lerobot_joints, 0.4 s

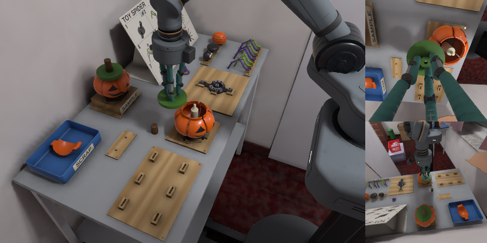R joints 46 -57 39 90 -16 60 -145, 574 -34 169, 0 0 -100, -64 -77 0, 25. Torso joints 805. Base. Camera 257 576 757, 29 -63 -72, -91 -42 0
{"j1.pos": 45.9, "j2.pos": -57.0, "j3.pos": 38.9, "j4.pos": 89.9, "j5.pos": -16.2, "j6.pos": 59.7, "j7.pos": -144.7, "grip.pos": 20, "t1.pos": 804.5, "forward.pos": 0.0, "left.pos": 0.0, "turn_left.pos": 0.0}

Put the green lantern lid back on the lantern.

{"j1.pos": 51.6, "j2.pos": -63.6, "j3.pos": 33.3, "j4.pos": 101.1, "j5.pos": -14.2, "j6.pos": 52.8, "j7.pos": -141.8, "grip.pos": 0, "t1.pos": 804.5, "forward.pos": 0.1, "left.pos": 0.0, "turn_left.pos": 0.0}
